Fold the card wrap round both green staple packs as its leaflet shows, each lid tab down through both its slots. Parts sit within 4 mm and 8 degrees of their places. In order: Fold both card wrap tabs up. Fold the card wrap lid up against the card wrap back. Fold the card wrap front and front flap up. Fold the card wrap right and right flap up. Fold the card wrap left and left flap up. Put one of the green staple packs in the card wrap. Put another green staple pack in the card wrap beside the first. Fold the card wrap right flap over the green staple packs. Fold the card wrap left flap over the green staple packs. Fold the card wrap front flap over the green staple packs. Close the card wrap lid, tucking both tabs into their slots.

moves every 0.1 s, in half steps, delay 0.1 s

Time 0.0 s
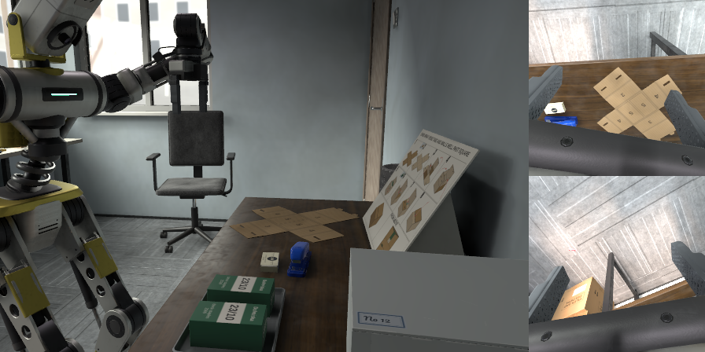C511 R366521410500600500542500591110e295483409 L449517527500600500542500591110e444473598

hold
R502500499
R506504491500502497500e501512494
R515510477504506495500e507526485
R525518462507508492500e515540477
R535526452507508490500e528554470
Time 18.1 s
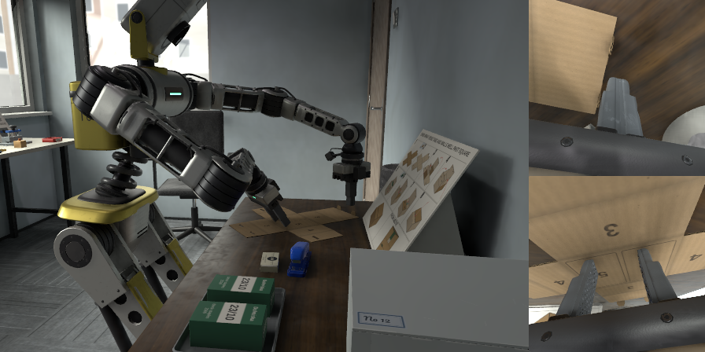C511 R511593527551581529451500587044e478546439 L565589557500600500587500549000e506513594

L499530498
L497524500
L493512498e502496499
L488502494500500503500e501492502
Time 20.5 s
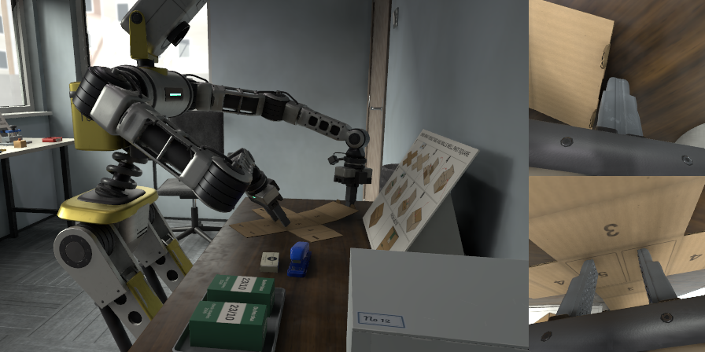C511 R511593527551581529451500587044e478546439 L564594557495600497588506548000e507515591

hold
hold
L500496500498500507500
L498494501494500512500
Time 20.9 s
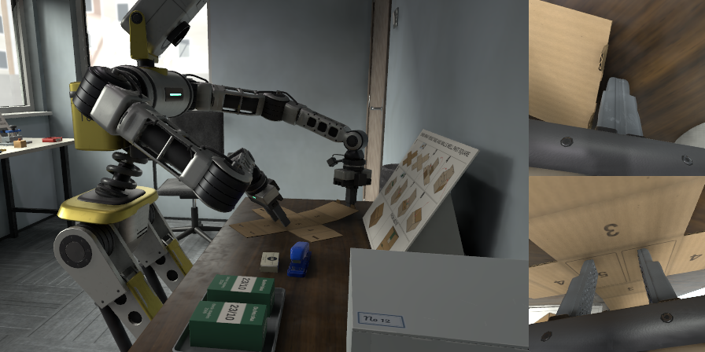C511 R511593527551581529451500587044e478546439 L564594557495600497588506548000e507515591

L492496496494500509500
L485498493495500506500
L488490494487498509500
L491480494476498515500
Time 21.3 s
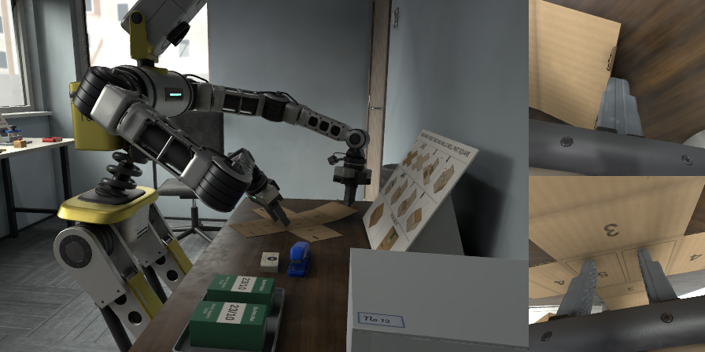C511 R511593527551581529451500587044e478546439 L562593556488599492587514547000e507516590

L491474494471496518500
L488472494474496519500
L485468493477496516500
L484466492479496515500
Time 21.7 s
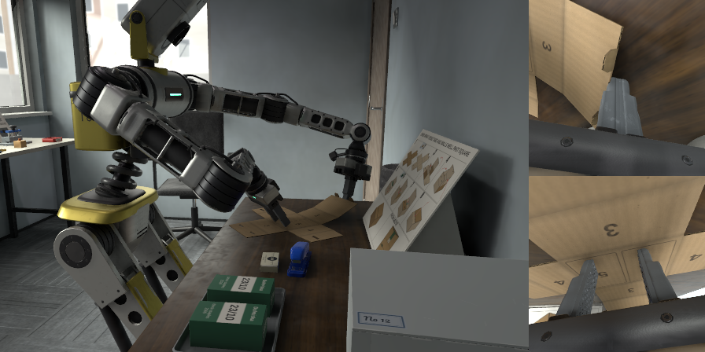C511 R511593527551581529451500587044e478546439 L560586555476593472582535545000e507517591

L481466491482496513500
L479466488485496511500
L473464487489496508500e491482531
L468462484491498509500
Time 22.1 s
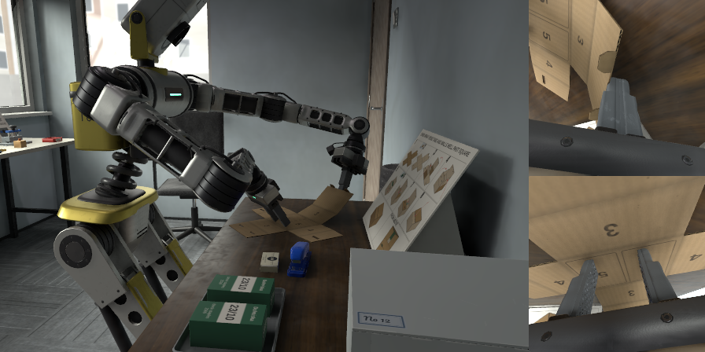C511 R511593527551581529451500587044e478546439 L556578553469586460578547542000e505517595

L463462480489498513500
L458464476489498515500
L451468474494504519500
L451474474499506518500
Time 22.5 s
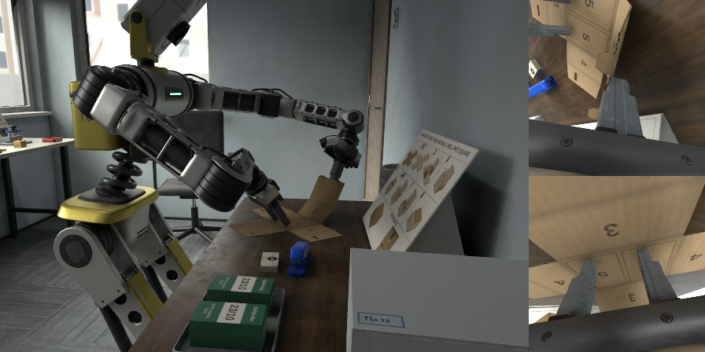C511 R511593527551581529451500587044e478546439 L547570548462580454572557539000e503514601

L483494490494500512500
L514516509486492508500
L512534506488492504500
L494542495497500502500
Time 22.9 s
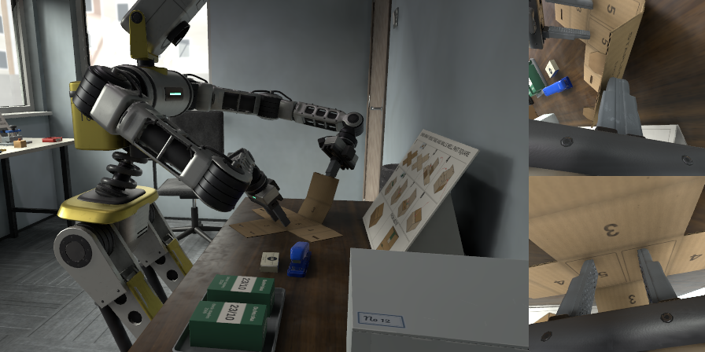C511 R511593527551581529451500587044e478546439 L544570547456574448566565537000e503515601

L482542489509510506500
L479542488519518509500
L475536486525520504500
L472528486528518497500e510486480
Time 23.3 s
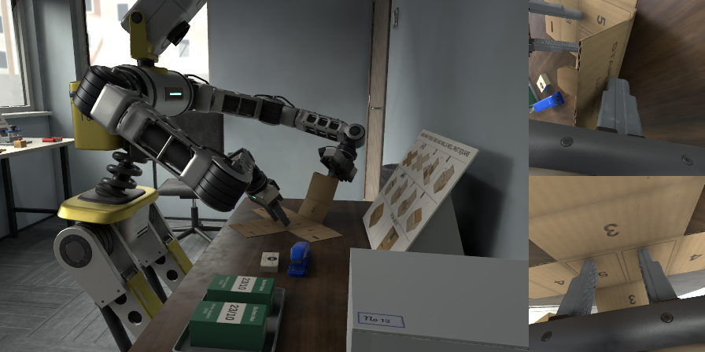C511 R511593527551581529451500587044e478546439 L540579544449575459567565536000e504519596

L471512484523512488500
L468500484515504484500
L468498484508500487500
L469504485504500495500
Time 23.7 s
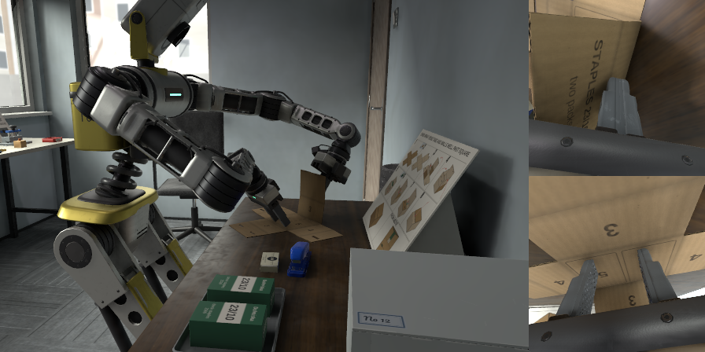C511 R511593527551581529451500587044e478546439 L534581541454585474575553540000e505515597

L472510486
L473514487
L477518489500500503500
L481520491498500504500
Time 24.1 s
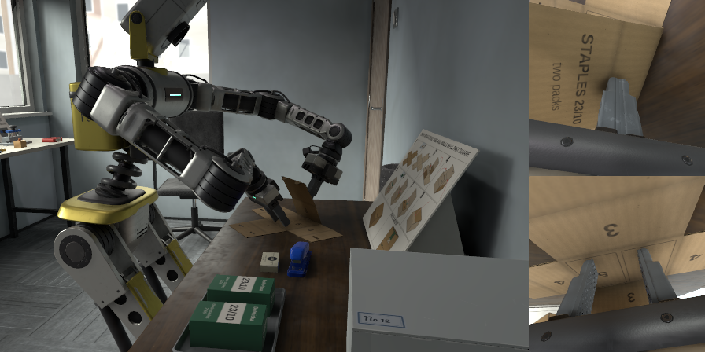C511 R511593527551581529451500587044e478546439 L527583537454585475575552541000e503515600

L489514495
hold
hold
L516490508500500497500
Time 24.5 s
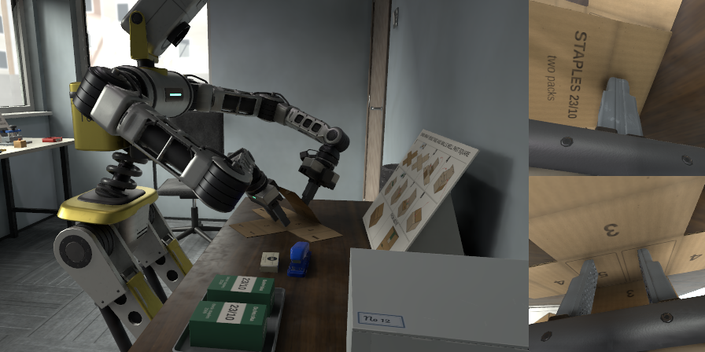C511 R511593527551581529451500587044e478547439 L525584536453585475575553541000e503516600

L530482518
L544480523502500496500
L552482527502500496500
L566474533502500496500
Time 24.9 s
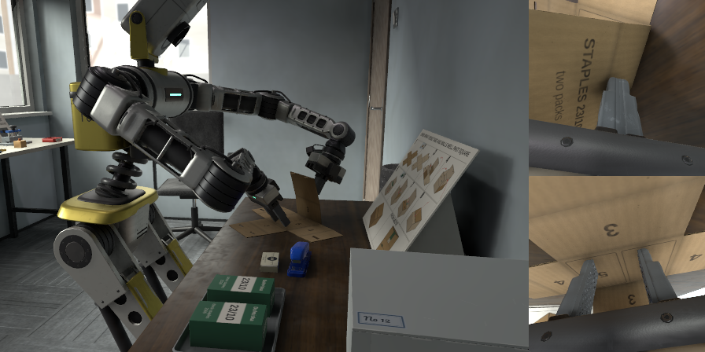C511 R511593527551581529451500587044e478546439 L534580541456586476576550541000e504515598

R499510498500504503500 L577468541502500496500e515480469
R495498496501516509500 L582476544504500492500e519482459
R486484495503530515460 L576490546506500488500
R481472494505542516460 L530498555501498484500
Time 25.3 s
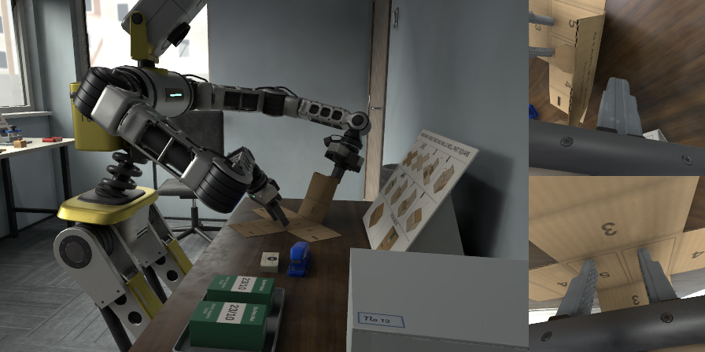C511 R510592527549583525458497591044e478547440 L549575550460589477578546542000e507512593

R474468492504546519460e506502528 L481500566493496480500
R467470489505550521489e515486524 L455498575489494478500
R457482482508556524500e519478516 L439500576487494475500
R448496473507562527500e517478510 L428504565484494472500
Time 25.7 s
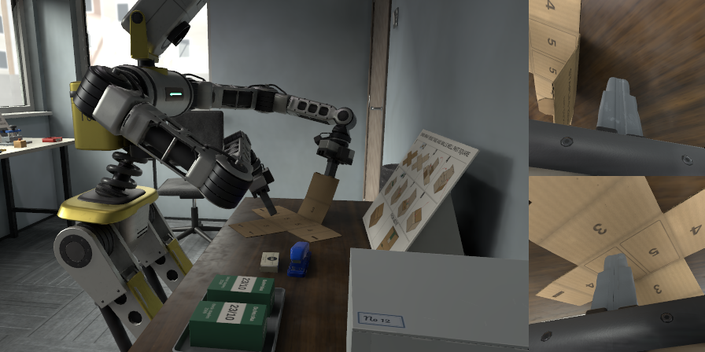C511 R504585525543589512494489599000e480547446 L545575564474592472583536543000e499510609

R448504473507560527500e512480503 L420510523482494466500
R451508474508558524500e510482497 L417516484482492461540
R450512472506560525500e510482493 L412522458478492456540
R447512472507562527500e507484485 L410526444476490453540
